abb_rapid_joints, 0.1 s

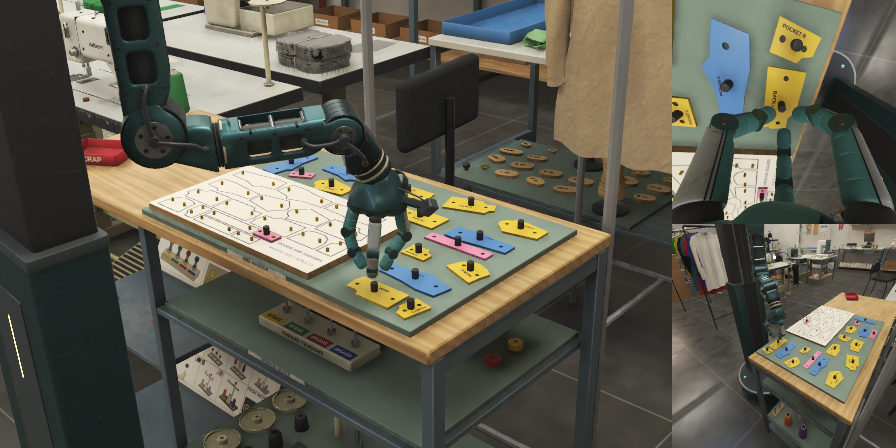R joints 30 -6 99 10 -60 163, 350 -143 66, -10 3 -99, -96 26 10, 24, tips 0 -20 153, 18 10 152, -18 10 153. Torso joints 835. Base. Camera -479 -1097 725, 56 71 -42, 77 -64 -5
MoveAbsJ [30.2,-6.3,98.7,9.7,-59.6,162.6], vmax, fine, tool0;
g_MoveTo 24.1;
Set_thumb [0.0,-20.2,152.8];
Set_index [17.6,10.2,152.1];
Set_middle [-17.8,10.3,152.6];
Set_torso [835.4];
Set_base [0.0,0.0,0.0];

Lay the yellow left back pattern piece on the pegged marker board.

MoveAbsJ [30.2,-6.3,98.1,9.8,-58.9,162.4], vmax, fine, tool0;
g_MoveTo 23.6;
Set_index [17.6,10.4,152.0];
Set_middle [-17.7,9.8,152.3];
